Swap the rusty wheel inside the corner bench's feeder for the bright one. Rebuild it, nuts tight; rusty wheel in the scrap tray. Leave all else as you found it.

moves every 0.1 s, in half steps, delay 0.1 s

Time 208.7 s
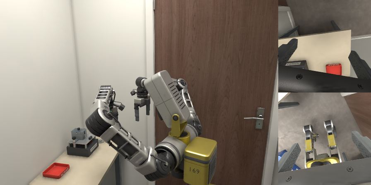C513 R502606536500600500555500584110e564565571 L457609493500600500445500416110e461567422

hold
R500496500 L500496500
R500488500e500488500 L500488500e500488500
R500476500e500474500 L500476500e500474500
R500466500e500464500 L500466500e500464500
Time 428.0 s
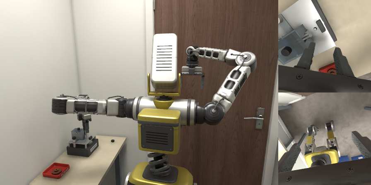C513 R575563537500600500596500471110e626522487 L410635556499600500558500419040e402568486

L556520541502464500500
L556522541500464500500
L554526543500464500500
L551528545500464500500
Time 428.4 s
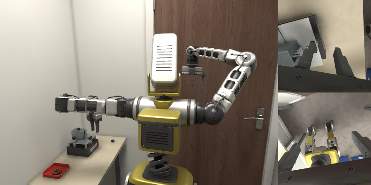C513 R575563537500600500596500471110e626522487 L425640566500600500580500440040e401571502

L549530545500464500500
L547532546500464500500
L547534546502464500500
L543536548502464500500
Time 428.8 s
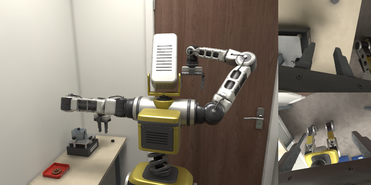C513 R575563537500600500596500471110e626522487 L434646575500600499592500461040e402574513

L539540548500464500500
L533544549500466500500
L529546549502466500500
L521548548502464500500
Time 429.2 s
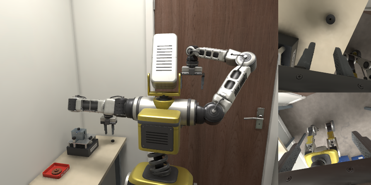C513 R575563537500600500596500471110e626522487 L444657587500600500599500490040e408581530

L512550545500466500500
L502544536500472500500e521512534
L496532524502480500500
L495514513502490500500
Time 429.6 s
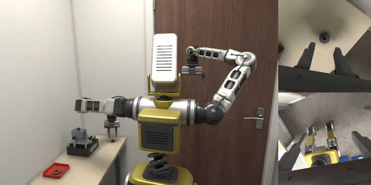C513 R575563537500600500596500471110e626522487 L446667596500600500599500514040e413585538

L498506502
hold
hold
L500518500
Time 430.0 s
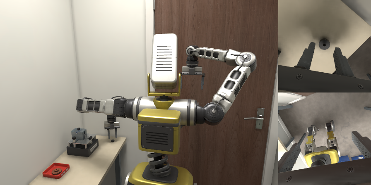C513 R575563537500600500596500471110e626522487 L446668597500600500599500516040e414585538

L500534500
L500534500
L500522500
L498510500
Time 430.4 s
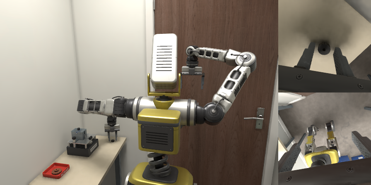C513 R575563537500600500596500471110e626522487 L446674597500600500599500516040e415587539

hold
L500500500
hold
L500500500500500500460
hold
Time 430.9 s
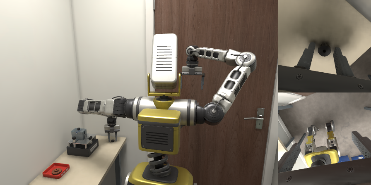C513 R575563537500600500596500471110e626522487 L445675597500600500599500516035e415588540

hold
hold
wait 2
L500488500
L498476498500496500500
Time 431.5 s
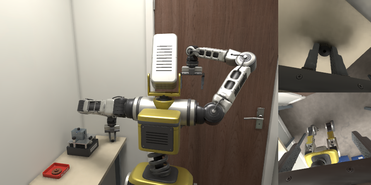C513 R575563537500600500596500471110e626522487 L445675597500600500599500516024e415588540

L481470494500484500500
L465468491500472500500
L455466490500466500500
L455466488500466500500
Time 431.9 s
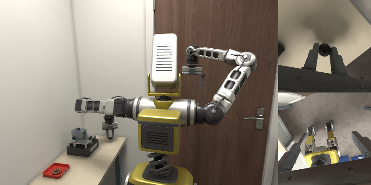C513 R575563537500600500596500471110e626522487 L439667595500600500594500534024e411584534

L454466486500466500500
L454464486500464500500
L455464488500464500500
L455464488500466500500
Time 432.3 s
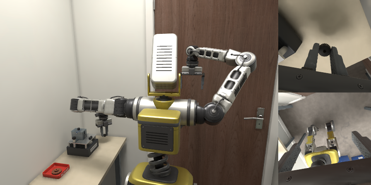C513 R575563537500600500596500471110e626522487 L430660593500600500584500555024e408581529

L455466488500466500500
L457466488498464500500
L457466488498464500500
L455466488500466500500
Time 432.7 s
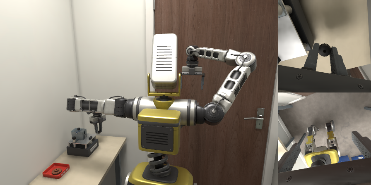C513 R575563537500600500596500471110e626522487 L420652590500600500566500575024e405578523

L455466488500466500500
L455466488500464500500
L452466487500464500500
L452468487500466500500
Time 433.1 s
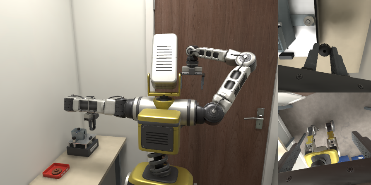C513 R575563537500600500596500471110e626522487 L409644587500600500540500591024e403576516

L452470487500466500500
L455472488500466500500
L459478490500470500500
L465486491500476500500
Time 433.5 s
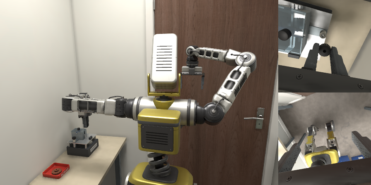C513 R575563537500600500596500471110e626522487 L400638585500600500519500598024e402575513

L479494494500486502500
L494498499
hold
hold
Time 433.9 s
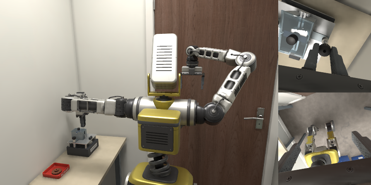C513 R575563537500600500596500471110e626522487 L396637584500600500510500600024e402574512

L502516502
L502530502
L500530502
L500522500500500498500
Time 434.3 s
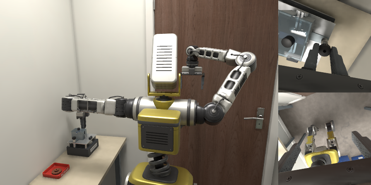C513 R575563537500600500596500471110e626522487 L397641584499600500510500599024e402574513

L500518500
L500518498
L500512500
hold
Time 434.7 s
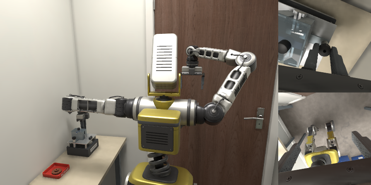C513 R575563537500600500596500471110e626522487 L396645584500600500510500599024e402575514

hold
L500504500500516500500
L500504500500532500500
L500504500500538500500
L500504500500538500500
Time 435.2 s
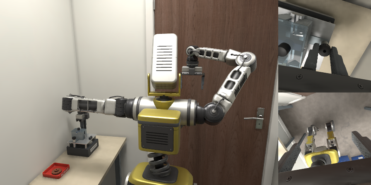C513 R575563537500600500596500471110e626522487 L396645584500600500525500597024e402575514

L500504500500538500500
L500504500500542500500
L500504500500568500500
L500504500500596500500
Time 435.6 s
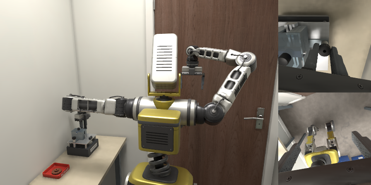C513 R575563537500600500596500471110e626522487 L396645584500600500554500584024e402574514

L500504500500610500500
L500504500500612500500e498506500
L500504500500612500500
L500504500500612500500
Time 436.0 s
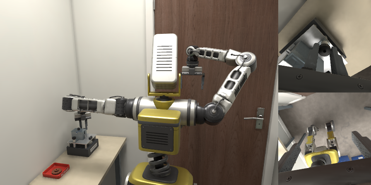C513 R575563537500600500596500471110e626522487 L397645584500600500598500519024e402575514

L500504500500612500500
L500504500500612500500
L500504500500612500500
L500504500500612500500
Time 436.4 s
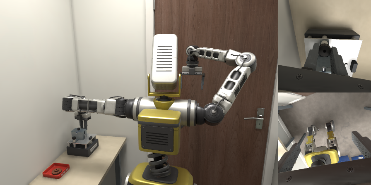C513 R575563537500600500596500471110e626522487 L397645584500600500586500449024e402575514

L498504500500612500500
L498504500500612500500
L498504500500612500500
Re500498500 L498504500500612500500e500506498
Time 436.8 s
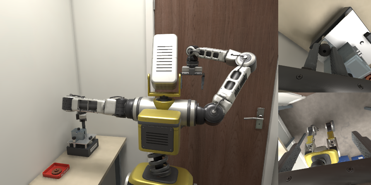C513 R575563537500600500596500471110e626522487 L397645584500600500509500400024e403574514

L498504502500612500500
L498504502500612500500
L498504502500612500500
L498504502500606500500
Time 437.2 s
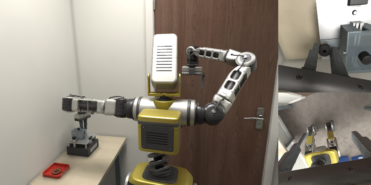C513 R575563537500600500596500471110e626522487 L397645584500600500432500427024e402575514

L498504502500566500500
L500504502500524500500
hold
hold
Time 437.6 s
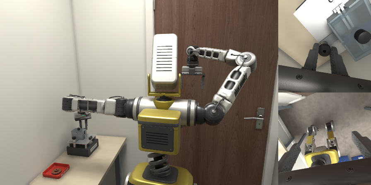C513 R575563537500600500596500471110e626522487 L397645584500600500409500458024e402575514

L500504502500502500510
L500504502500502500508
L498502500500492500500
L500500500500454500500
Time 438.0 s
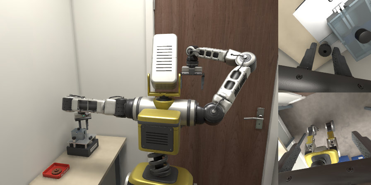C513 R575563537500600500596500471110e626522487 L397645584500600500409500459032e402575514

L500498500500416500500
L500500500500398500500
L500500500500394500500
L500500500500394500500
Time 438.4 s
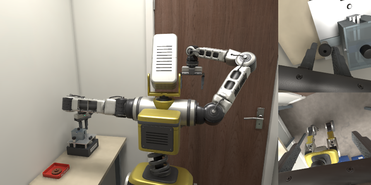C513 R575563537500600500596500471110e626522487 L396645584500600500450500413032e403575514

L500500500500394500500e498504498
L500500500500392500500
L500498500500392500500
L500500500500394500500
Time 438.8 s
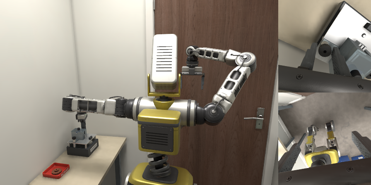C513 R575563537500600500596500471110e626522487 L396645584500600500519500402032e403575514

L500500500500394500500
L500500500500394500500
L500500500500394500500
L500500500500394500500
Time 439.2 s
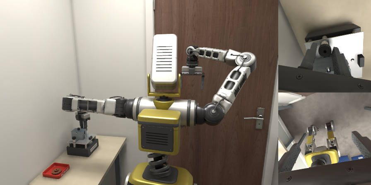C513 R575563537500600500596500471110e626522487 L396645584501600500589499454032e403574514

Re500498500 L500500500500394500500e500506498
L500500500500394502500
L502500502500394500500
L500500500500392500500
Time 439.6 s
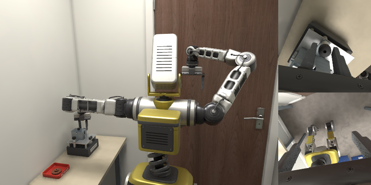C513 R575563537500600500596500471110e626522487 L397645584500600500595500532032e402575514

L500500500500392500500
L500500498500394500500
L500500500500394500500
L500500500500394500500
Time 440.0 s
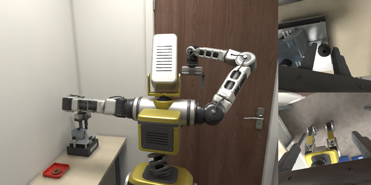C513 R575563537500600500596500471110e626522487 L397645584500600500551500586032e402575514

L500500500500394500500
L500498500500394500500
Re500498500 L500500500500392500500e500506500
L500500500500392500500
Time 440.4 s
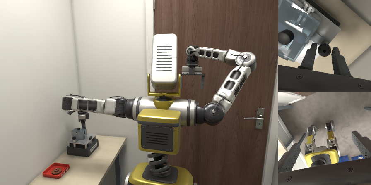C513 R575563537500600500596500471110e626522487 L397645584500600500464500593032e402575514

L500500500500394500500
L500500500500394500500
L500500500500402500500
L500500500500438500500
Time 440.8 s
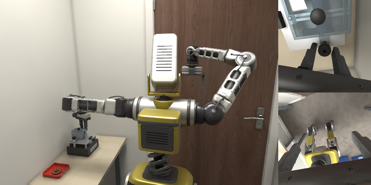C513 R575563537500600500596500471110e626522487 L397645584500600500408500539032e402575514

hold
hold
L500500500500500500468
hold
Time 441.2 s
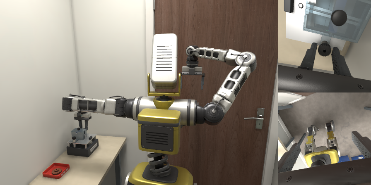C513 R575563537500600500596500471110e626522487 L397645584500600500402500522032e402575514

hold
hold
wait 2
L500500500500546500500
L500500500500594500500
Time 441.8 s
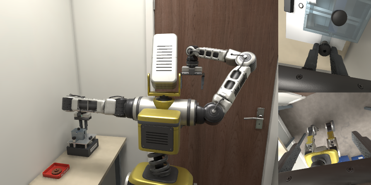C513 R575563537500600500596500471110e626522487 L397645584500600500402500522024e402575514

L500500500500610500500
L500500500500610500500
L498500500500610500500
L498500500500610500500e498506502
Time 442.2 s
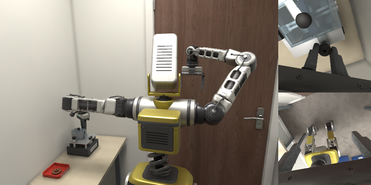C513 R575563537500600500596500471110e626522487 L397645584500600500444500583024e402574514

L498500500500610500500
L498500500500610500500
L498500500500612500500
L498500502500612500500
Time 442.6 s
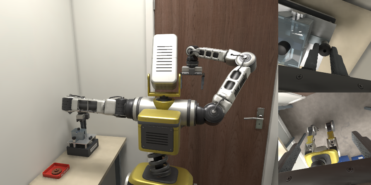C513 R575563537500600500596500471110e626522487 L397645584501600500534500594024e402575514

L498500502500610502500
L498500502500610502500
L498500502500610500500
L498500502500610500500
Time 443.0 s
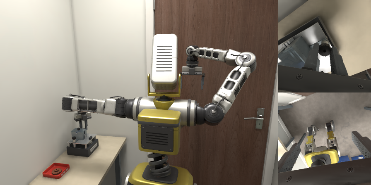C513 R575563537500600500596500471110e626522487 L397645584501600500588500547024e402574514

Re500498500 L500500502500612502500e500508500
L500500502500612502500
L500500502500610500500
L500500502500610500500
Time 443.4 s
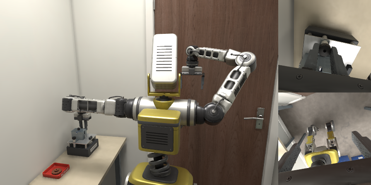C513 R575563537500600500596500471110e626522487 L397645584500600500594500466024e402575514

L500500502502612500500
L500500502502612500500
L500500502500610500500
L500500502500610500500
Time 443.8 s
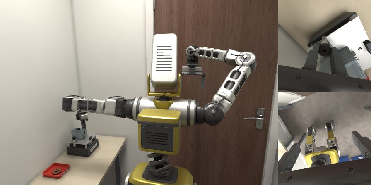C513 R575563537500600500596500471110e626522487 L396645584500600500538500407024e402575514

L500500502500612500500
L500500502500612500500
L500500500502610500500
L500502500500610500500e498504498
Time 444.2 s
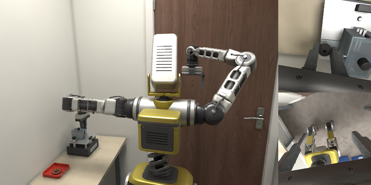C513 R575563537500600500596500471110e626522487 L396645584500600500456500410024e403575514

L500502500500610500500
L500502500500604500500
L500502500500566500500
hold
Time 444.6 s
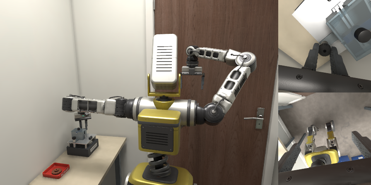C513 R575563537500600500596500471110e625522487 L397645584500600500403500476024e402575514

hold
hold
L500500500500500500510
L500500500500500500508
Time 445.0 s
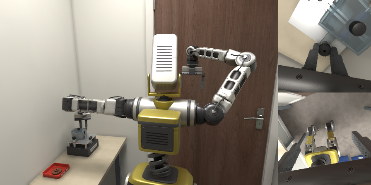C513 R575563537500600500596500471110e625522487 L397645584500600500402500479024e402575514

hold
L500500500
L500500500500474500500
L500500500500430500500
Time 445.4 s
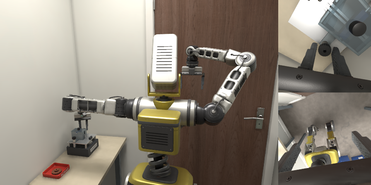C513 R575563537500600500596500471110e625522487 L397645584500600500403500477032e402575514

L500500500500400500500
L500500500500392500500
L500500500500390500500
L500500500500390500500e498504500
